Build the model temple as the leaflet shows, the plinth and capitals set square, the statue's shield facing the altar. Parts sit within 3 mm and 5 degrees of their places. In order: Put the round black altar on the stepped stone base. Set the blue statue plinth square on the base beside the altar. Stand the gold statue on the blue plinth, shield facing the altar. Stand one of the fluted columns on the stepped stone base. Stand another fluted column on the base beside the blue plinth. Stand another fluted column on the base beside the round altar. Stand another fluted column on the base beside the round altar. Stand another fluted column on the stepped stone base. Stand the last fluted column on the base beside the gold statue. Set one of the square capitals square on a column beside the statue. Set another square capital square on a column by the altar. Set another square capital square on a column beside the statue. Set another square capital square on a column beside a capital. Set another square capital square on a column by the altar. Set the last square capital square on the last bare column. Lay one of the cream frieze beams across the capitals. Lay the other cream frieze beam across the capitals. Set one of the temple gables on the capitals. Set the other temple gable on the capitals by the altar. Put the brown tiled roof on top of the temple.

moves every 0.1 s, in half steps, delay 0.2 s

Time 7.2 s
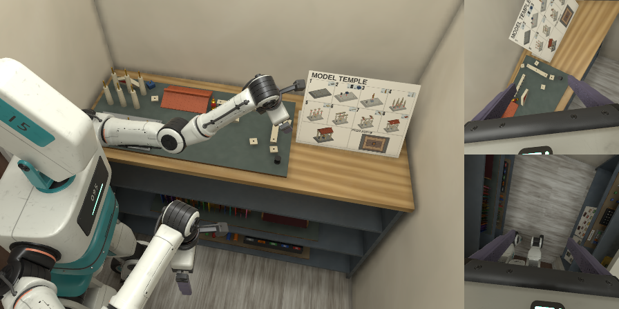C552 R479734341500600500493500400128e440679278 L544701451528579555542541419128e467695421

L527476460504518486500e508510517
L533476457502522487500e506502523
L536476454497526486500e507500526
L533478450494528487500e507500526
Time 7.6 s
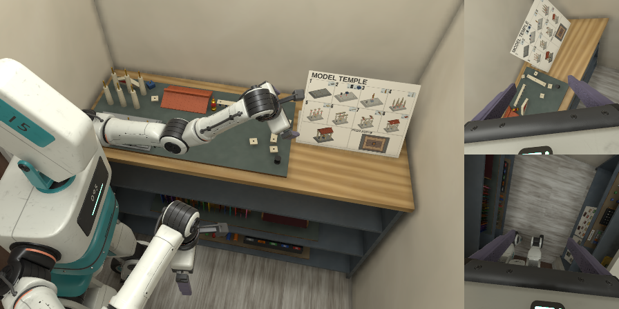C552 R479734341500600500493500400128e440679278 L549696442541572556538542418128e468697422

L530484448495530489500e508498532
L527490446494532494500e505494535
L521500444495532497500e507496533
L515510442496530499500e505498532
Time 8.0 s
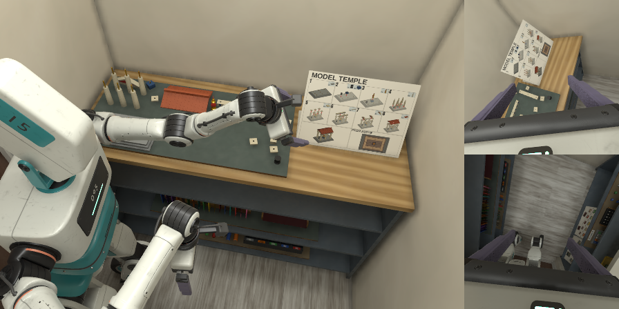C552 R479734341500600500493500400128e440679278 L555692431557569544523538410128e469697428

L507520442495530504500e504498534
L501526445496530507500e504496534
L496532449494526508500e501496534
L489536452494524508500e502494537
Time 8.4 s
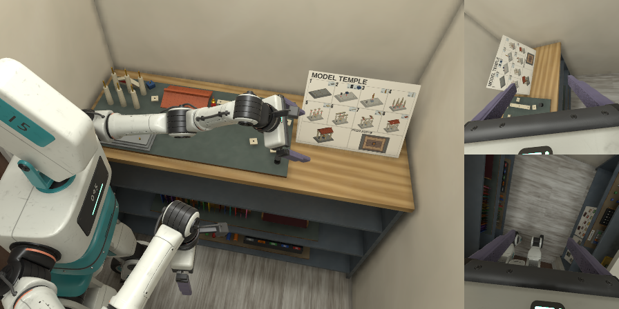C552 R479734341500600500493500400128e440679278 L558695419565571528502536407128e470696435

L482536454493522510500e500494536
L477538458492518512500e496488538
L470540463492514512500e496488538
L463542468491512511500e497490541
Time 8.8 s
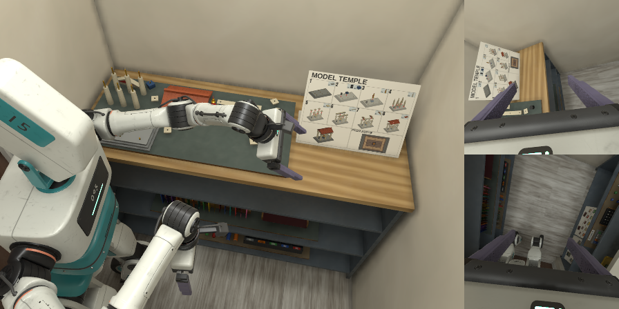C552 R479734341500600500493500400128e440679278 L555703408564576515484532407128e470696442

L460544473489508512500e493488543
L456546480488504514500e492482540
L448548484489502517500e489482541
L443552491489498519500e488484540
